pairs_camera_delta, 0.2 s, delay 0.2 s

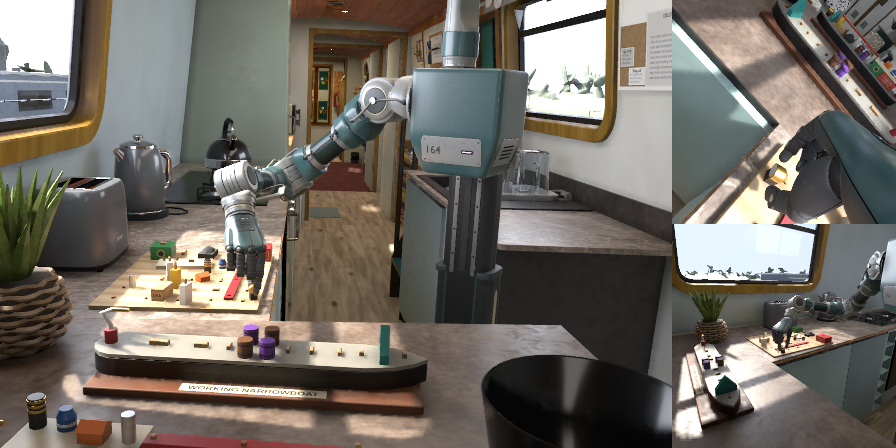R -162 120 1197, -2 98 17, 32 17 -93, 17, tips 15 25 124, 15 69 125, 6 44 74, -10 40 66, -21 39 59. Base. Camera 419, 4 -98 -21

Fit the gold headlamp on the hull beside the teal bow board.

position x=+0 y=+0 z=+0 grip=-16 thumb thumb_x=+0 thumb_y=+10 thumb_z=+0 index index_x=+1 index_y=-11 index_z=-2 middle middle_x=+0 middle_y=+0 middle_z=-1 ring ring_x=+0 ring_y=+0 ring_z=-1 little little_x=+0 little_y=+0 little_z=-1 | base forward=+0 left=+0 turn_left=+0.0
